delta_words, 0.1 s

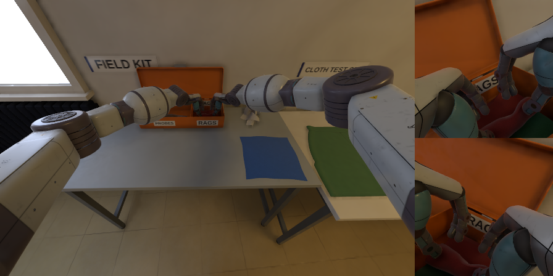R 42 554 803, -30 95 12, -18 -18 97, 29, tips 21 33 153, 30 82 154, 6 83 154. L -44 558 798, 29 95 11, -17 17 -97, 29, tips 21 -34 153, 30 -83 154, 6 -83 155. Base. Head 0 45. Camera 1447, 0 71 71, 100 0 0

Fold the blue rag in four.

R right 1 up 5 near 2 tipnear 1 open 1t499499500i500501500m500500500 L up 5 near 3 tipnear 1 open 2t500500500i500499500m500499500 B500500500
